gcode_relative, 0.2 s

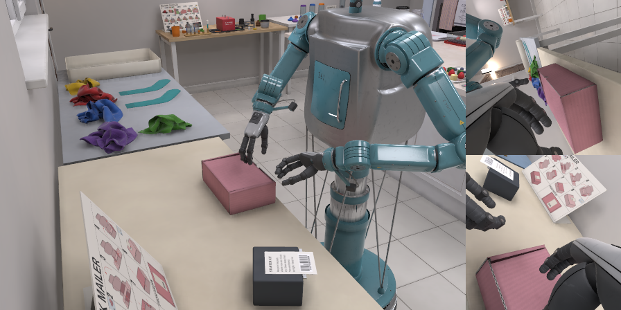R 414 40 136, -1 0 -100, 87 50 -1, 67, tips 15 6 125, 21 88 126, 4 88 125. L 398 190 125, 87 -17 -47, 17 98 -5, 31, tips 15 -24 124, 21 -69 125, 4 -70 125. Base. Camera 919 1113 718, -33 -84 -44, -92 38 -3

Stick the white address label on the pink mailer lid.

T1 G91 G1 X6.7 Y-42.7 Z5.3 A1.0 B-1.9 C2.8 S49.4
T1 M100 (thumb) 0.3 10.0 0.0
T1 M100 (index) 0.0 -11.0 0.0
T1 M100 (middle) -0.4 -11.4 0.2
T2 G91 G1 X0.0 Y0.0 Z0.0 A0.0 B0.0 C0.0 S30.8
